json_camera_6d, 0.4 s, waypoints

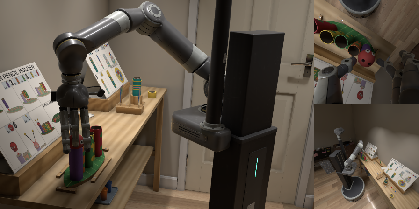R -267 100 1151, -2 96 29, 29 28 -91, 57, tips 0 -41 176, 30 99 174, 0 39 178, -30 107 171. Base. Camera 612, 4 -95 -29
{"arm": {"position": [-0.267, 0.100, 1.151], "rotation": [0.957, -0.066, 0.281, 0.288, 0.284, -0.914], "gripper": 0.057, "thumb": [0.000, -0.041, 0.176], "index": [0.030, 0.099, 0.174], "middle": [0.000, 0.039, 0.178], "ring": [-0.030, 0.107, 0.171]}, "base": [0.000, 0.000, 0.000]}

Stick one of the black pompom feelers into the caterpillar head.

{"arm": {"position": [-0.267, 0.071, 1.143], "rotation": [0.958, -0.066, 0.279, 0.287, 0.285, -0.915], "gripper": 0.061, "thumb": [0.000, -0.043, 0.176], "index": [0.030, 0.124, 0.158], "middle": [0.000, 0.041, 0.178], "ring": [-0.030, 0.121, 0.160]}, "base": [0.000, 0.000, 0.000]}
